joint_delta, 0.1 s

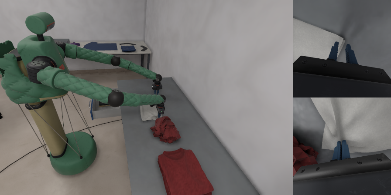R joints 80 28 -107 59 93 -65 32, 976 -262 814, 0 0 -100, 0 100 0, 2. L joints 74 9 -91 37 83 -75 -61, 1042 87 840, 0 0 -100, 100 0 0, 22. Torso joints 784. Base. Camera 569 -1282 1814, 21 79 -58, 98 -21 5

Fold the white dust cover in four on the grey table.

R494491506472504497481501 L514515508536496480544508 B500500500
